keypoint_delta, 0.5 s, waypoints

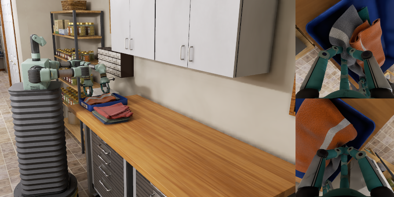R -533 688 2459, 8 99 -11, -54 14 83, 1, tips 0 -9 144, 3 0 146, -12 5 145. L -385 682 2558, 21 93 -31, 51 -38 -77, 8, tips 0 13 148, 12 -5 148, -7 -6 148. Base. Camera 765, 0 28 96, 100 -1 0

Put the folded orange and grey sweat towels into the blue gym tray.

R495500499507499487491503511t500516490i474487478m525488483 L499500502507493489492505512t500475485i469515477m529519476 B500500500
